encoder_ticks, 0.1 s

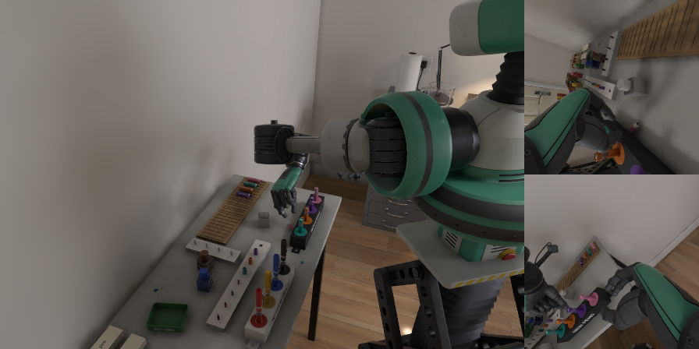R joints 59 27 -87 65 140 -34 9, 500 54 105, -45 84 -30, 86 31 -40, 26, tips 15 26 124, 24 67 125, 6 67 125, -10 40 66, -21 39 59. L joints 71 38 -98 72 80 -109 143, 400 284 65, -40 -18 -90, 40 -91 0, 10, tips 15 -29 124, 15 -64 125, 6 -44 75, -10 -40 66, -21 -39 60. Torso joints 323. Base. Camera -552 608 840, 82 -20 -54, -24 -97 0
2721,2354,1059,2783,3643,1661,2145,26,15,26,124,24,67,125,6,67,125,-10,40,66,-21,39,59,2861,2477,938,2869,2963,805,3675,10,15,-29,124,15,-64,125,6,-44,75,-10,-40,66,-21,-39,60,323,0,0,2048

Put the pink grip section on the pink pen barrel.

2721,2354,1059,2782,3643,1661,2145,26,15,25,124,24,67,125,6,67,125,-10,40,66,-22,39,59,2842,2457,931,2844,2945,828,3659,10,14,-29,124,15,-64,125,6,-43,75,-10,-40,66,-21,-39,59,323,0,0,2048
